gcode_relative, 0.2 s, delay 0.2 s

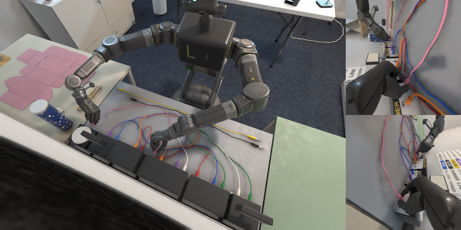R 706 -397 39, 58 0 -81, 0 100 0, 2, tips 15 35 124, 16 59 125, 7 44 65, -10 43 58, -22 42 52. L 709 -6 39, 67 -2 -74, 3 100 0, 1, tips 16 -36 124, 16 -59 125, 7 -45 63, -10 -43 55, -22 -42 51. Base. Camera 872 182 789, -44 -22 -87, -40 91 -3

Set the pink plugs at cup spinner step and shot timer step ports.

T1 G91 G1 X1.2 Y-0.3 Z0.2 A0.0 B0.0 C0.0 S0.0
T1 M100 (thumb) 0.4 1.4 -0.2
T1 M100 (index) 0.2 -2.6 -0.8
T2 G91 G1 X1.6 Y0.6 Z-0.2 A0.0 B0.0 C0.0 S0.0
T2 M100 (thumb) 0.0 -3.1 -1.5
T2 M100 (index) 0.2 4.4 -2.1
T2 M100 (ring) 0.3 -1.1 -0.2
